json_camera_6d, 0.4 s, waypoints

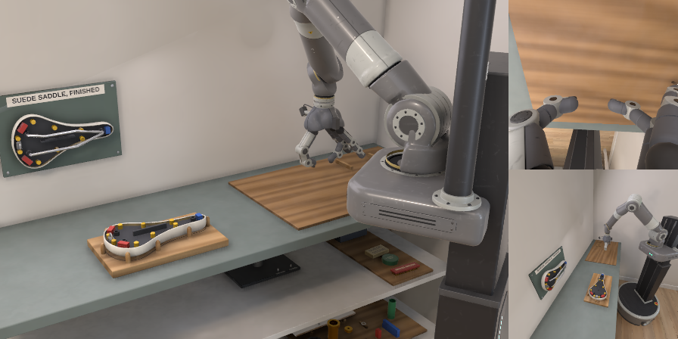R 198 -19 1933, 0 93 36, 85 -20 49, 48, tips 0 -37 158, 30 123 159, 0 34 160, -30 124 157. Base. Camera 803, -1 -93 -37
{"arm": {"position": [0.198, -0.019, 1.933], "rotation": [-0.530, -0.306, 0.791, 0.848, -0.196, 0.492], "gripper": 0.048, "thumb": [0.000, -0.037, 0.158], "index": [0.030, 0.123, 0.159], "middle": [0.000, 0.034, 0.160], "ring": [-0.030, 0.124, 0.157]}, "base": [0.000, 0.000, 0.000]}

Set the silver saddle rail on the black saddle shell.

{"arm": {"position": [0.296, -0.042, 1.994], "rotation": [-0.001, -0.367, 0.930, 1.000, -0.005, 0.000], "gripper": 0.048, "thumb": [0.000, -0.036, 0.159], "index": [0.030, 0.125, 0.156], "middle": [0.000, 0.034, 0.160], "ring": [-0.030, 0.124, 0.157]}, "base": [0.000, 0.000, 0.000]}
